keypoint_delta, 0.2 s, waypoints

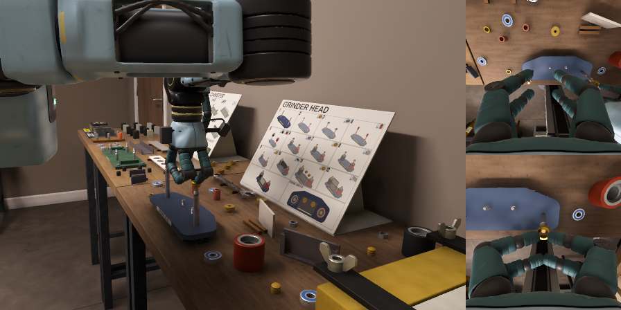R -85 218 692, 0 100 0, 47 0 -89, 8, tips 19 -12 109, 19 13 109, -19 6 107, -19 -6 107. L -93 124 857, 0 100 0, 46 0 -89, 30, tips 19 23 131, 19 -23 132, -19 -23 132, -19 23 132. Base. Camera 334, 1 21 98, 100 -3 0

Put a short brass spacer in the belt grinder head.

R500515500504501493496501508t500505497i500492495m500497497r500503497 L500500500498500504502500496i500500500m500500500r500500500 B500500500
